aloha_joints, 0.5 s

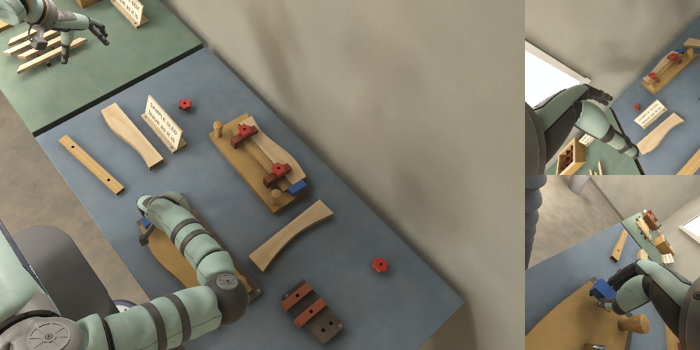R joints 69 28 -91 96 82 -39 3, 352 65 875, 0 0 -100, -1 100 0, 17, tips 14 22 105, 19 51 106, 4 52 105. L joints 3 131 12 122 121 -57 60, 405 317 1240, 0 0 -100, -100 0 0, 81, tips 13 10 103, 18 -89 104, 3 -90 105. Torso joints 335. Base. Camera 163 -527 2066, 36 37 -86, 77 -64 5
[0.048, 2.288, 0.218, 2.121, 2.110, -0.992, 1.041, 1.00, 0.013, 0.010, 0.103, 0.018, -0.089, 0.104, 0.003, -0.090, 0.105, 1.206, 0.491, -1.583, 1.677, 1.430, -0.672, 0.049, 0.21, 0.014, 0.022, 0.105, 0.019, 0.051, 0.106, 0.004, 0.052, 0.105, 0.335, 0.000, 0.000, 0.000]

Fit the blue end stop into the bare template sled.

[0.048, 2.288, 0.218, 2.121, 2.110, -0.992, 1.041, 1.00, 0.013, 0.010, 0.103, 0.018, -0.089, 0.104, 0.003, -0.090, 0.105, 1.192, 0.485, -1.585, 1.653, 1.442, -0.660, 0.030, 0.03, 0.016, 0.042, 0.098, 0.017, 0.036, 0.100, 0.003, 0.045, 0.102, 0.335, 0.000, 0.000, 0.000]
